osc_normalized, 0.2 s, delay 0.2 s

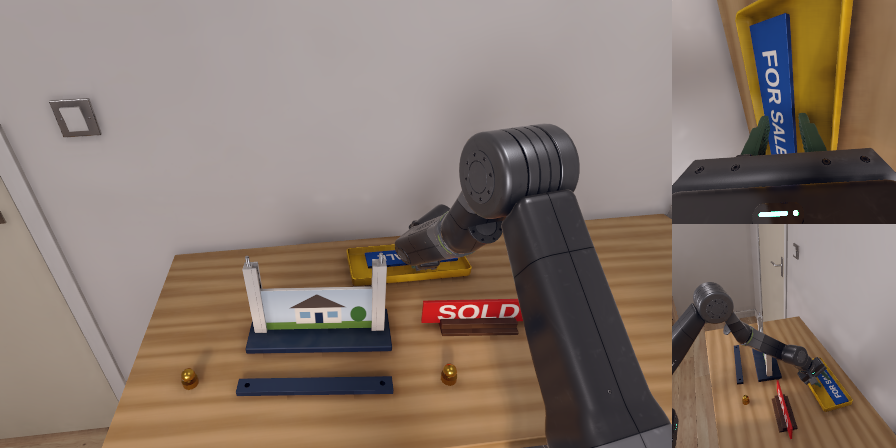R 791 84 37, 61 4 -79, -79 -5 -61, 38. Camera -43 293 682, 84 -1 -54, -3 -100 -3

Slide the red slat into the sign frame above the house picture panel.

[0.001, 0.000, -0.002, 0.000, 0.000, 0.000, 0.31]
